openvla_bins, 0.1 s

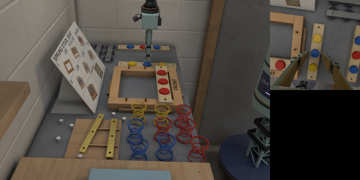R 71 -198 1486, -2 84 55, 3 -54 84, 72. Base. Camera 1575, 2 -84 -55

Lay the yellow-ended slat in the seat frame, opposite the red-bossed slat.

128 130 130 128 128 128 105 128 128 128
